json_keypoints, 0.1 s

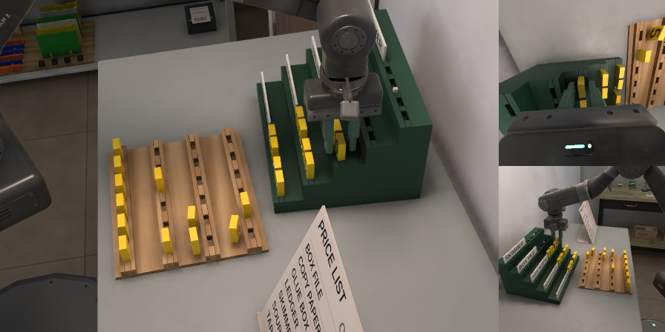R 578 -424 128, 0 0 -100, -87 49 0, 26. Base. Camera 49 -1020 901, 36 60 -72, 82 -57 -6
{"arm": {"points": [578.1, -423.6, 248.2, 597.4, -435.0, 128.1, 557.6, -412.4, 128.2]}, "base": [0.0, 0.0, 0.000]}

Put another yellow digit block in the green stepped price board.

{"arm": {"points": [576.4, -422.8, 265.8, 595.9, -434.3, 145.8, 556.1, -411.7, 145.9]}}
